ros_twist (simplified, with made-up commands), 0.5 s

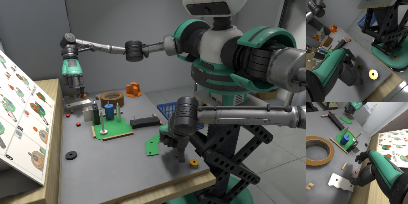R 597 -214 111, 8 2 -100, -8 100 2, 58, tips 15 10 124, 24 83 125, 6 83 125, -10 40 66, -22 39 60. L 343 218 32, 1 -1 -100, 26 97 -1, 25, tips 16 -19 107, 16 -75 108, 6 -43 75, -10 -40 66, -21 -39 60. Base. Camera 587 643 440, -33 -84 -43, -93 36 -1

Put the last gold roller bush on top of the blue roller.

right_twist: {linear: {x: 0.011, y: -0.085, z: -0.044}, angular: {x: -0.03, y: -0.07, z: 0.07}}
right_gripper: {position: 0.058}
right_thumb: {thumb_x: 0.000, thumb_y: 0.000, thumb_z: 0.000}
right_index: {index_x: 0.000, index_y: 0.000, index_z: 0.000}
right_middle: {middle_x: 0.000, middle_y: 0.000, middle_z: 0.000}
right_ring: {ring_x: 0.000, ring_y: 0.000, ring_z: 0.000}
right_little: {little_x: 0.000, little_y: 0.000, little_z: 0.000}
left_twist: {linear: {x: 0.000, y: 0.000, z: 0.000}, angular: {x: 0.00, y: 0.00, z: 0.00}}
left_gripper: {position: 0.025}
left_thumb: {thumb_x: 0.000, thumb_y: 0.000, thumb_z: 0.000}
left_index: {index_x: 0.000, index_y: 0.000, index_z: 0.000}
left_middle: {middle_x: 0.000, middle_y: 0.000, middle_z: 0.000}
left_ring: {ring_x: 0.000, ring_y: 0.000, ring_z: 0.000}
left_little: {little_x: 0.000, little_y: 0.000, little_z: 0.000}
cmd_vel: {linear: {x: 0.000, y: 0.000}, angular: {z: 0.000}}
